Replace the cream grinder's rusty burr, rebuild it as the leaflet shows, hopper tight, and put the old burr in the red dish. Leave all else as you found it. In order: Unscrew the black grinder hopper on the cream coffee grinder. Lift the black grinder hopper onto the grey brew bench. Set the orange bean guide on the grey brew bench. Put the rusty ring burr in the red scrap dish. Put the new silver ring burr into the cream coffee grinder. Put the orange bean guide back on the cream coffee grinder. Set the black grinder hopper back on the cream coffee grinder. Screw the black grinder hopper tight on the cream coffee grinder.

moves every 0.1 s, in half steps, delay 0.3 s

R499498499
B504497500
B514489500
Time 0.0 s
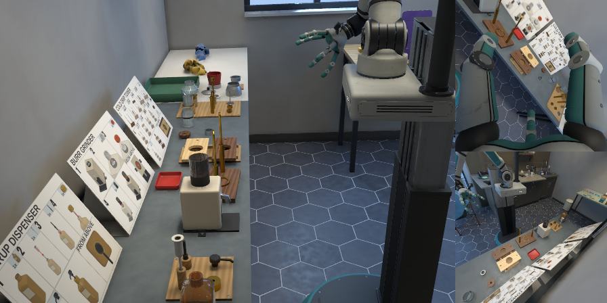C526 R576623711415547477483515597158t500410647i585472647m553573647r447573647l415472647e620514662

B527479500
B536471500
B540468500
R500502503 B537471500
B528478500
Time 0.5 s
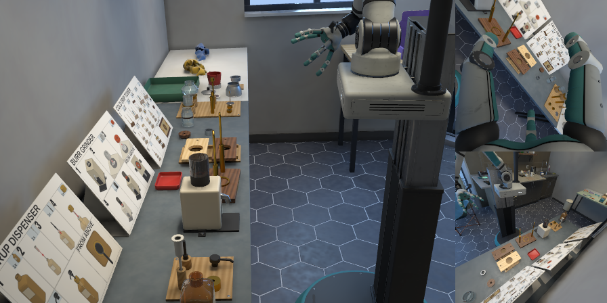C526 R570622717415547478483515597158t500410647i585472647m553573647r447573647l415472647e615514667

B515488500
hold
hold
hold
hold
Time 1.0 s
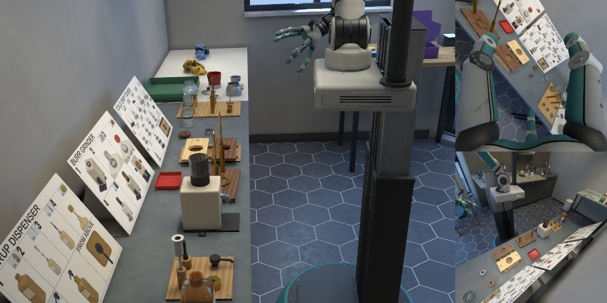C526 R556623732415547477483516597158t500410647i585472647m553573647r447573647l415472647e601514682

hold
hold
hold
hold
R485502481492500497500t500502500i498501500m499498500r501498500l502501500
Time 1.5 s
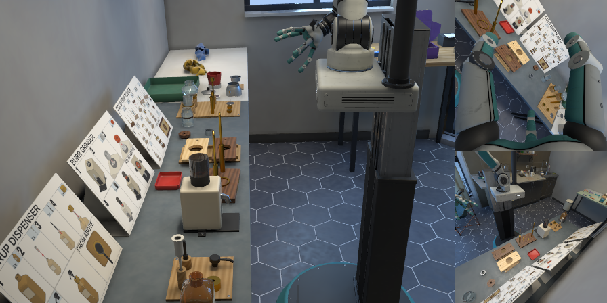C526 R557623731415547477483516597158t500410647i585472647m553573647r447573647l415472647e601514682

R469508463482498492500t500505500i495502500m497496500r503496500l505502500
R447512441474496480500t500508500i492503500m495493500r505493500l508503500
R430516423472494469500t500510500i491503500m494492500r506492500l509503500
R421518409483490454500t500510500i490503500m494492500r506492500l510503500
R420516408496486445500t500507500i490503500m494492500r506492500l510503500
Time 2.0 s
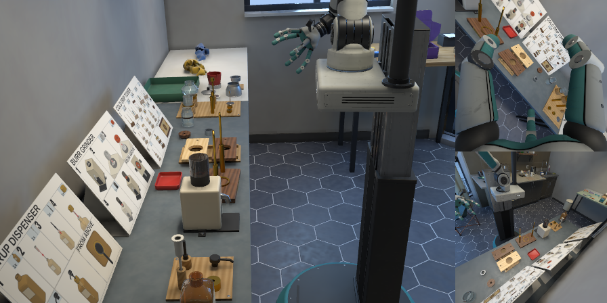C526 R552624726417548472483525595156t500414647i581474647m550569647r450569647l419474647e599513682

R425512414510486445500t500505500i490503500m494491500r506492500l510503500
R435512421521486452500t500505500i490503500m494491500r506491500l510503500
R439512426528486459500t500506500i490503500m494491500r506491500l510503500
R441512429533486468500t500507500i490503500m493491500r506491500l510503500
R446512431534488475500t500508500i489503500m493491500r507491500l511503500
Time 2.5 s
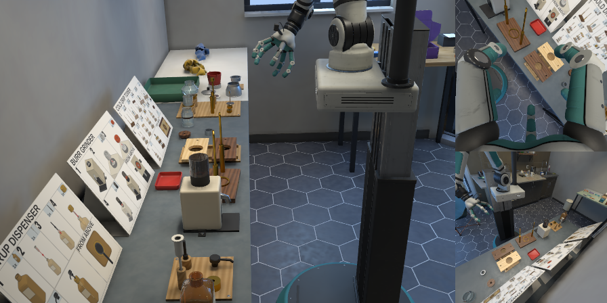C526 R533630703449578463489537592126t500427647i566479647m541556647r459556647l434479647e586505665

R447512429534490481500t500509500i489504500m493491500r507491500l511504500
R443512425533492489500t500509500i490503500m497496500r506492500l510503500
R442514420533492497500t500509500i496502500m497496500r503496500l505502500
R442514415528496502500t500508500i497501500m497497500r502497500l503501500
R440512406521500508500
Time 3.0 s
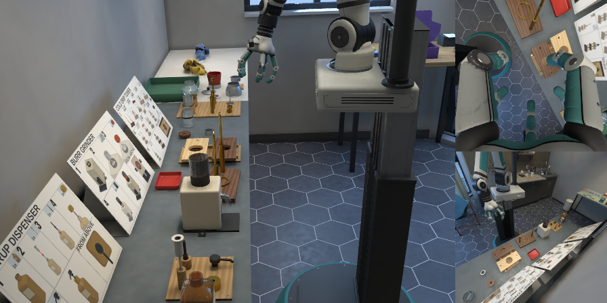C526 R518634684475596486485510598095t500439647i550484647m531543647r469543647l450484647e582500645

R439512399511504512500t500505500
R441512392499512511500t500504499i494502499m497495499r504495499l506502499
R444508387490520509500t500501500i499500500m500499500r500499500l501500500
R448504383483528508500t500502500
R454500380479534503500t500501500r499502500
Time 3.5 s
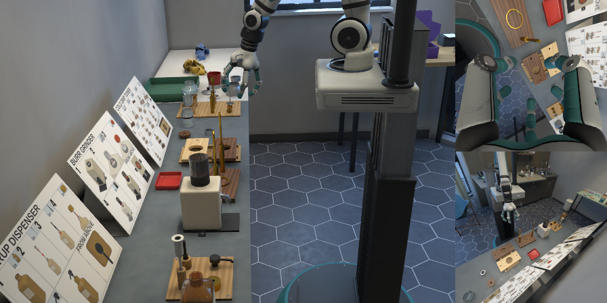C526 R502638660471596506484489598082t500450647i546485647m528540647r471539647l454485647e581499637

R461498379475540496500i501500500
R463496378474546489500
R464498376477548483500
R465500378481546476500
R465502378487544474500
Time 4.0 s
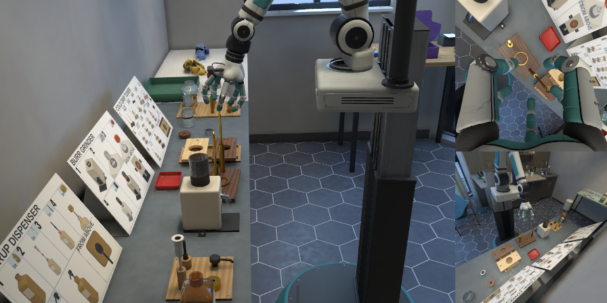C526 R489639630469595501510503599080t500452647i545485647m528538647r472538647l455485647e573500632

R465504378493542471500
R465508378497540473500
R468512384500536479500
R474520399501530486500
R481526425499524493500
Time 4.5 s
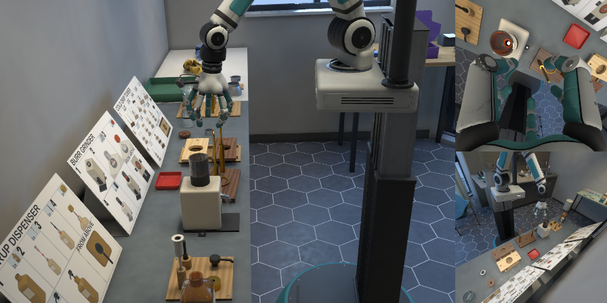C526 R479639593491600498555506584080t500452647i545485647m528539647r472539647l455485647e558507620

R491528460499516499500
R498524486
R501514499499502501500
hold
R503500503
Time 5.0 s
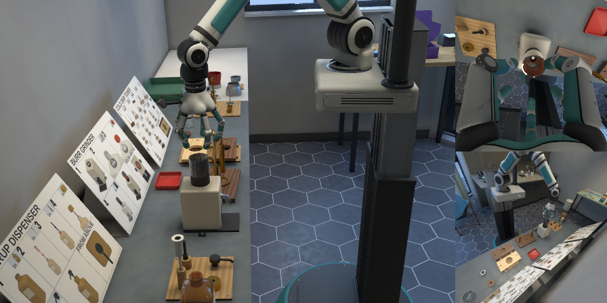C526 R473645572500600500572500570080t500452647i545485647m528539647r472539647l455485647e544517608

R503500503500500500500
hold
R501498501
R498498504t500503500i497501500m498497500r502497500l503501500
R494502511500504500500t500502499i497501499m498497499l503501499
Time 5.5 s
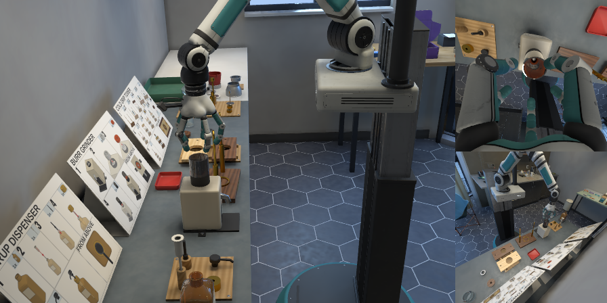C526 R473648572500600500572500569080t500452647i545485647m528539647r472539647l455485647e543518607

R489512515t500510498i485505496m491488496r508488497l515505496
R494528511t500502500i498501500m499498500r501499500l502501500
R500542503500502500500t500505500i494502499m496494499r504494499l506502499
R504554502t500498501i505498501m503504501r497504501l495499501
R504558502i504499501l496499501
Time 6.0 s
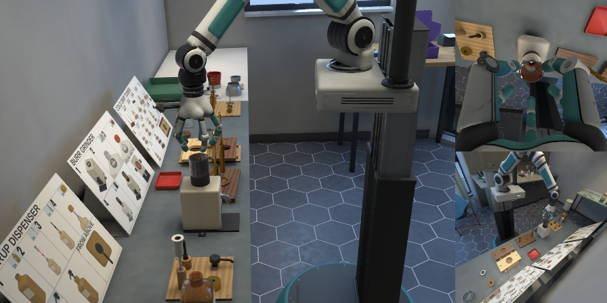C526 R472649574500600500574500568070t500456646i540487646m525534646r475534646l460487646e542520607

R504556502m503504501
R501546501
R501532501
R503518503
hold
